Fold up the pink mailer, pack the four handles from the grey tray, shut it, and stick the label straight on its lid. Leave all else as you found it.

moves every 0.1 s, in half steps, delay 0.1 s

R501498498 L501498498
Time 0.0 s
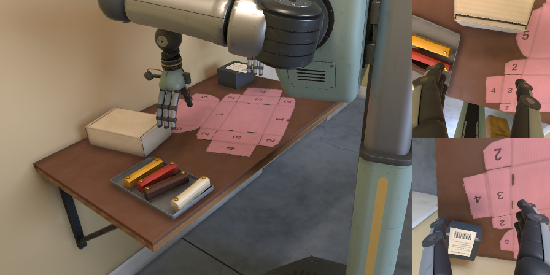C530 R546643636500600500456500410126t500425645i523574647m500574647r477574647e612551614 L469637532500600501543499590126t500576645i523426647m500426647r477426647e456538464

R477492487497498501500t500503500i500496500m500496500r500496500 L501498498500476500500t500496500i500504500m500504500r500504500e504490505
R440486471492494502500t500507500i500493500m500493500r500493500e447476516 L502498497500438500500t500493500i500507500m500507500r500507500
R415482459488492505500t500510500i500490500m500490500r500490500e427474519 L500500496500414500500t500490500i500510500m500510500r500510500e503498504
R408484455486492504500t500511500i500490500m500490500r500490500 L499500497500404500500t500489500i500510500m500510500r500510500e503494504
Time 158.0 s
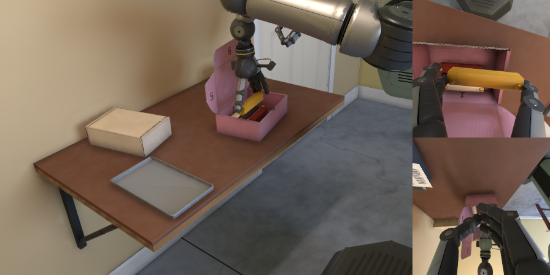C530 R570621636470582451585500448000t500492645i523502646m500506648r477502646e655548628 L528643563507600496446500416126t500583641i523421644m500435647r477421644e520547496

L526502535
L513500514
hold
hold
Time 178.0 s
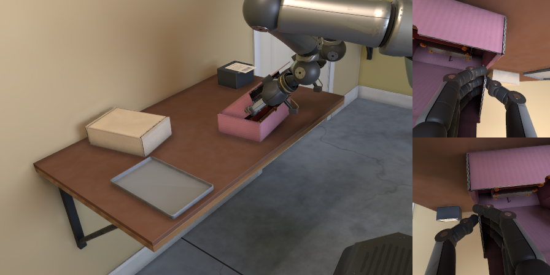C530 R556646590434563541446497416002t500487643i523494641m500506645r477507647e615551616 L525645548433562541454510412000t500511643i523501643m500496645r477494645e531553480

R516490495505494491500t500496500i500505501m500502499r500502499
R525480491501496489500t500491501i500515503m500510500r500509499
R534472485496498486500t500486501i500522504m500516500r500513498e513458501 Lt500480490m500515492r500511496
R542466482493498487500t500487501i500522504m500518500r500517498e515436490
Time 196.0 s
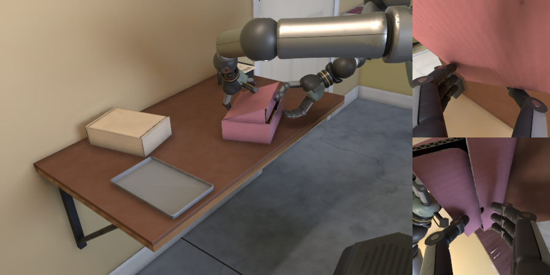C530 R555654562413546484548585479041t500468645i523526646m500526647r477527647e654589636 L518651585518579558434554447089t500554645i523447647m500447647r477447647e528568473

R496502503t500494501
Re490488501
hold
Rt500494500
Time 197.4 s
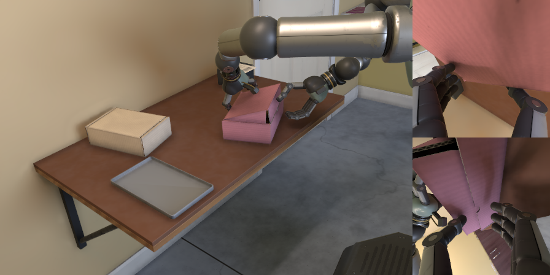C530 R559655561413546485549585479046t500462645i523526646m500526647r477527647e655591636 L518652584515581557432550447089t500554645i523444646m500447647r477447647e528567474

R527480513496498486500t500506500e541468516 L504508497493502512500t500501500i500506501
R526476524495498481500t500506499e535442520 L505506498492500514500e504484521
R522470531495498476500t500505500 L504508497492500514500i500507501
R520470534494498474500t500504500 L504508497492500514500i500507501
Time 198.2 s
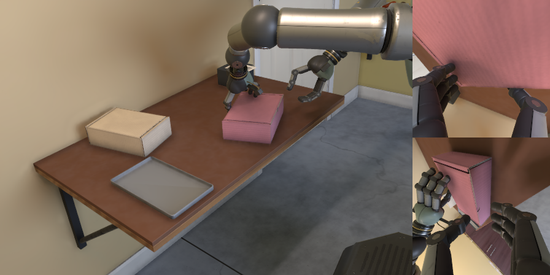C530 R568646571427566480569568475038t500470645i523526646m500526647r477527647e668569641 L519654584503586550425535444090t500555645i523445646m500447647r477447647e530563479

R508486514498500487500 L503510495494500510500
L503512495494498510500i500510501
hold
R498500499 Li500511501
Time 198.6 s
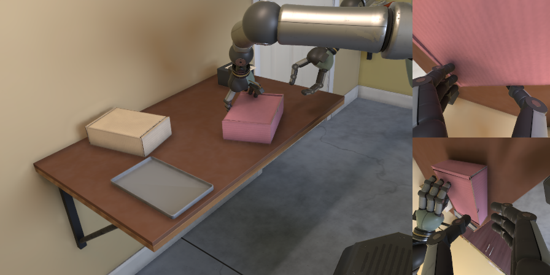C530 R571643576435573478576559473037t500471645i523526646m500526647r477527647e669564641 L519653584497588548423529443090t500555645i523444646m500447647r477447647e530561480

Li500512502
hold
Li500513502
R494496519503504499500t500499500i500502501m500502500r500501500 L500506496
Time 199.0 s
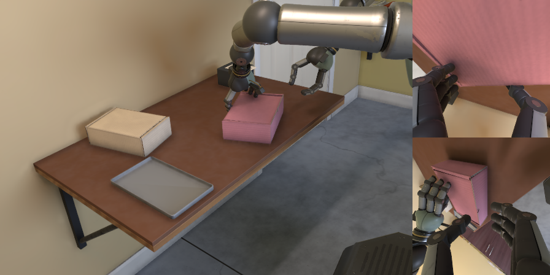C530 R571643576436573478576559473037t500471645i523526646m500526647r477527647e669564641 L519653584497588548423528443090t500555645i523444646m500447647r477447647e530561481

R484492557509516500500 L495488497i500514502
R476490583512524502500i500502500 L490470497496502507500
R473488590515526502500e498486499 L489458496498504508500i500511501
R474488588515526502500e489480499 L490460485497508505500i500496500
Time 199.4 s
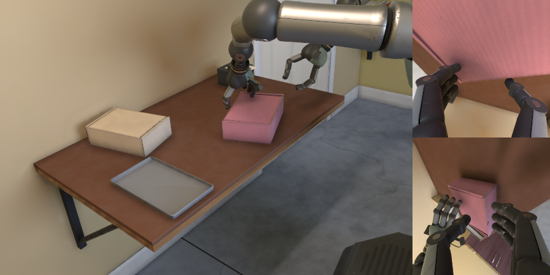C530 R567642589433574491572561468040t500470645i523528647m500528647r477528647e671563641 L518649584495589546422526443090t500555645i523456648m500447647r477447647e530559481

R474488588517526503500 L488468473496514507500i500491499
R471488589517526503500 L484480459494522510500i500490499
R471490589516526500500 L483486449493528512500
R471490589515526502500 L482492442492532514500e497472469
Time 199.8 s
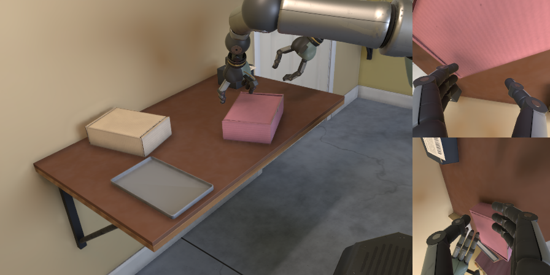C530 R561640610433573513565566462040t500470645i523528646m500528647r477528647e669560641 L515644577496590543414519453090t500555645i523449647m500447647r477447647e530553477

R473488590515526502500 L482492437492534514500e498472467
R473488590515526502500 L483494436492534514500e500472468
R471488589517526503500 L484494438492534514500e500478468
R469498584517526503500 L484494438491534516500e500480470
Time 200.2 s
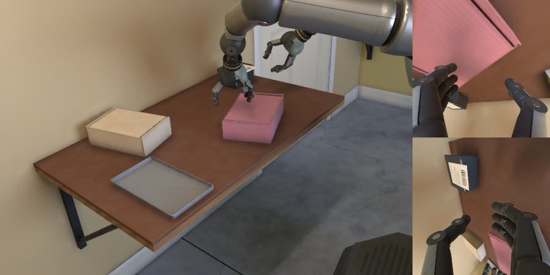C530 R554637630436570533556571458040t500470645i523528646m500528647r477528647e664558640 L511643564496592539403506475090t500555645i523448647m500447647r477447647e529547469

R467516575517526503500 L484494438491532516500e500484468
R468528558514524503500 L486494439492534514500e497496464
R473532535510518506500 L487494438492534514500e498496462
R485526515507510504500 L487494438491534516500e501490466
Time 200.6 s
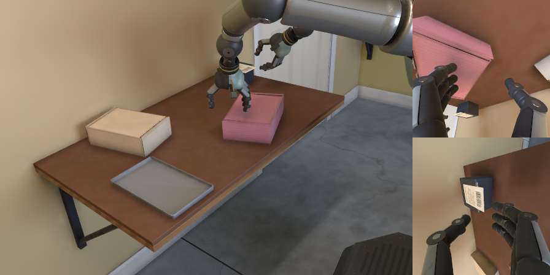C530 R547641646442564551547577457040t500470645i523528646m500528647r477528647e654560638 L507642551495594535400494500090t500555645i523447647m500447647r477447647e529543460

R496512503 L490492440491534516500e500498463
R501500498502500501500 L493496448493528512500e498506467
L494496462495520509500e499504477
L497498477497514505500e500498491
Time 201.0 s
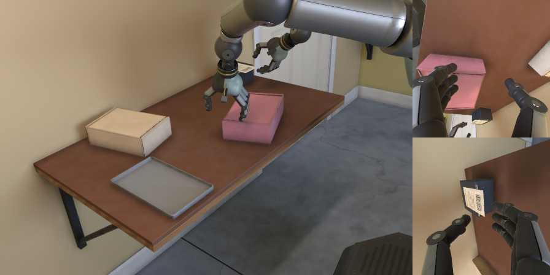C530 R546644647443562554545579458040t500470645i523528646m500528647r477528647e650562637 L505641539492595531404484524090t500555645i523447647m500447647r477447647e529542451

L500500491e501498503
Le499502506
L503498499
L501498498
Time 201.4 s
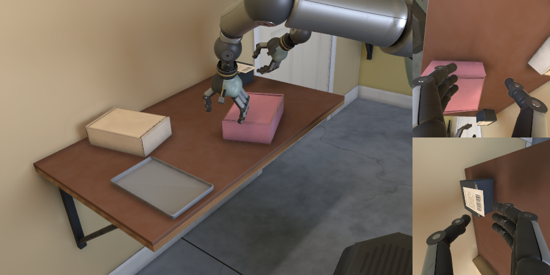C530 R546644647443562554545579458040t500470645i523528646m500528647r477528647e650562637 L505641538492595530405483528090t500555645i523447647m500447647r477447647e530542449

R499508502506500506500t500504500i500497500m500496500r500496500 Lt500494500i500503500m500504500r500503500
R494524506517502519500t500506500i500496500m500495500r500495500 Lt500491500i500506500m500507500r500506500
R493534512523502524500i500496500m500495500r500495500 Lt500488500i500509500m500510500r500510500
R492534514521502523500t500506500i500496500m500495500r500495500e479530493 Lt500490500i500511500m500511500r500511500
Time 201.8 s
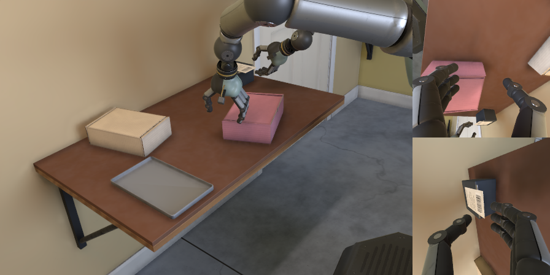C530 R545648648439552559538585464033t500474645i523525646m500525647r477524647e649564637 L505641537492595530405483528080t500549645i523451647m500452646r477451647e530542449

R488524516517502519500i500496500m500496500e477530492 Li500510500m500505500r500505500
R485516519511502513500t500503499i500499500m500499500r500498500e482530492 Lt500496500i500505500m500505500r500505500
R479508521507500508500t500508497i500496499m500496499r500496499e483528493 Lt500505500i500501500m500502500r500502500
R477506524t500501500i500498500m500499500r500499500e491528495 Lt500492499i500508499m500509499r500510499
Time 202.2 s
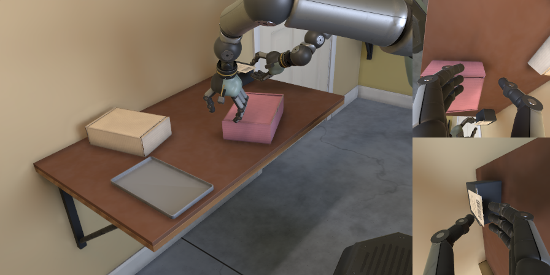C530 R541652653434538565527592473025t500478645i523522646m500521647r477521647e646570636 L505641537492595530405483528065t500542645i523461647m500460646r477459647e529542449

R478504522e499526497 Lt500497500i500501500m500502500r500502500
R484498516500500500500t500497501 Lt500491500i500504500m500503500r500503500
R493500508 Lt500500501i500498500m500498500r500498500
R497498501 Lt500501500m500498500
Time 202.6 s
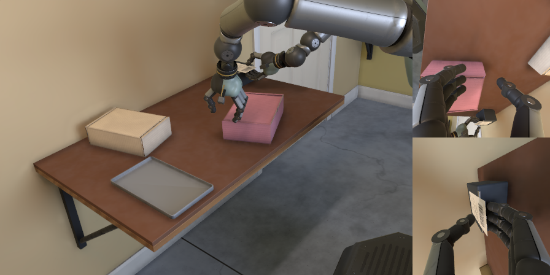C530 R537653657434537565526593474023t500479645i523520646m500520647r477520647e645575635 L505641538492595530405483528057t500538645i523464647m500464646r477463647e530542449

hold
hold
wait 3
L500498500499500502500
hold
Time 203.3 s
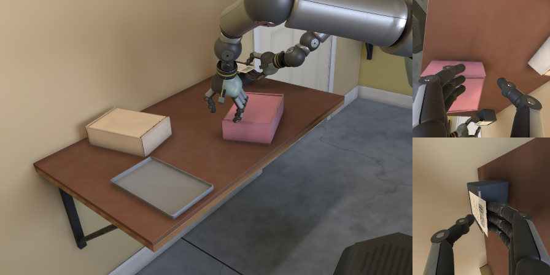C530 R537653657434537565526593474024t500478645i523520646m500520647r477520647e644575635 L505641537492595530405483528060t500540645i523462647m500462646r477462646e529542449

hold
hold
Rt500518497i500494500m500487497r500495500
Rm500485495
Rt500517497m500485495
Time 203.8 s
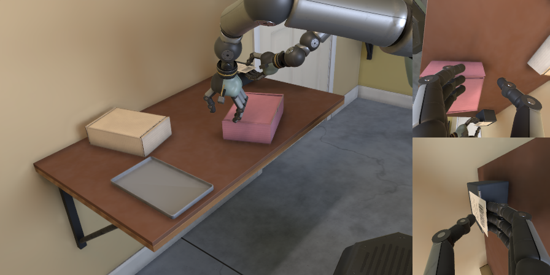C530 R537653657434537565526593474013t500484644i523518646m500515646r477518647e644575635 L504641538491595530405483528060t500540645i523462647m500462646r477462646e530542450

Rm500487495
Rt500507498m500488495
Rt500510496m500487494
Rt500513494m500487493
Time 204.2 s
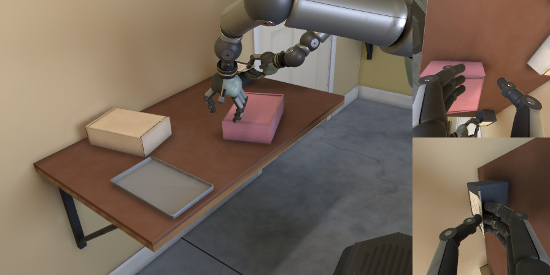C530 R537653657434537565526593474000t500493643i523514646m500507643r477515647e644575635 L504641538491595530405483528060t500540645i523462647m500462646r477462646e530542450

Rt500516492
Rt500517491
Rt500518490
Rt500518490
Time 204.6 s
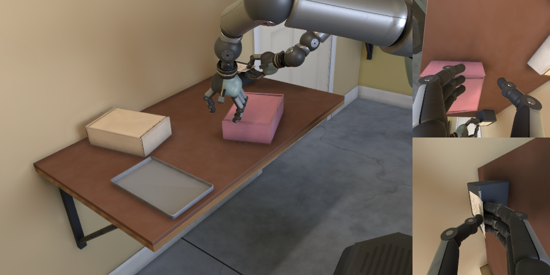C530 R537653657434537565526593474000t500496643i523514646m500509644r477515647e644575635 L504641538492595530405483528060t500540645i523462647m500462646r477462646e530542450

hold
R504496497 L503498499t500498500i500502500m500502500r500502500
R507484495 L507498504497500501500t500495500i500505500m500505500r500505500
R513470489 L510498510496500503500m500509500
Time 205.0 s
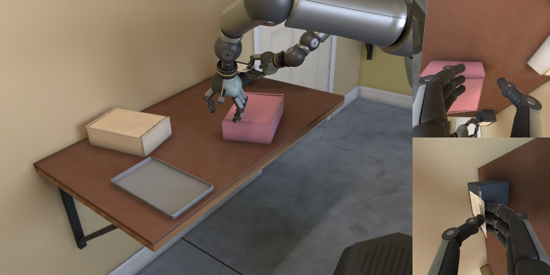C530 R537653657434537565526593474000t500498642i523514646m500510644r477515647e644575635 L505641538492595530405483528059t500539645i523463647m500463646r477463646e530542450

R523456479498498499500 L512498511495500504500t500495500i500505500m500505500r500505500
R530446471499496497500 L513500510494500506500t500495500i500505500m500505500r500505500
R534444459497492496500 L512498511494500506500t500495500i500505500m500504500r500505500
R534448443497488494500 L511500513494500503500t500498500i500501500m500499500r500501500
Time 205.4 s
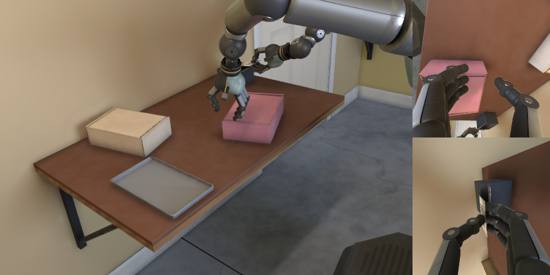C530 R542644652433539563528592474000t500499642i523514646m500511645r477515647e651571638 L507641540488596526406481528047t500534645i523469647m500469646r477469647e530541454

R526462425497488494500 L509500512494500503500t500493499i500504500m500503500r500504500
R516482410497488494500 L510500510495500504500t500499500i500501500m500501500r500501500
R508496404496488495500 L510498510495500504500t500496499i500503500m500502500r500502500
R506500400496488495500e473510494 L510498510495500504500t500500501i500501500
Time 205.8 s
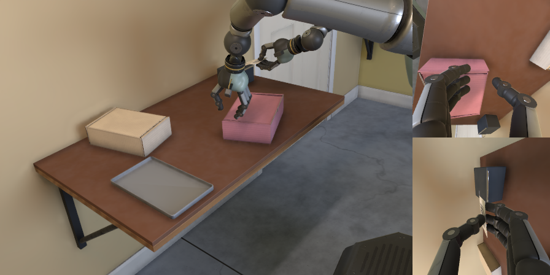C530 R546638635429544556535590474000t500499642i523514646m500511645r477515647e658568639 L509641543486597522407480529041t500530645i523472647m500472646r477471647e530540460

R506500400498488495500 L506498506496500503500
R504496399498486495500
R504500399496486495500 L501498498
R504500399496488495500
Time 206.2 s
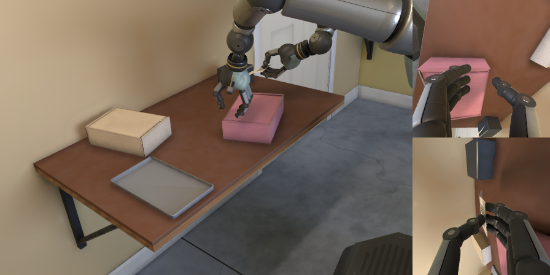C530 R547638614426548547541588476000t500499642i523514646m500511645r477515647e652572638 L510641545485597519407479530040t500530645i523472647m500472646r477472647e531539464

R504500399497488494500 Lt500500499
R504500399497488494500
R501500400498488495500e444610448
R497500402497488496500e446624424
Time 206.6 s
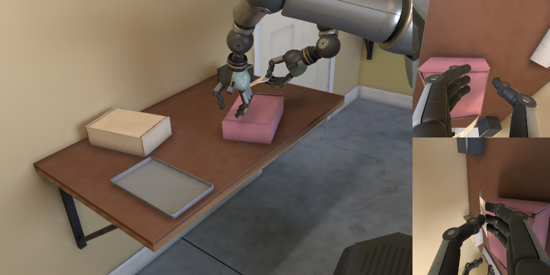C530 R548639591424552539547585477000t500499642i523514646m500511645r477515647e643589632 L510641545485597519407479530040t500530645i523472647m500472646r477472647e531539464

R491502406499488497500e468642409
R487508413499488497500e492630411
R490514428499490497500e493560448
R492518441499492497500e482494492
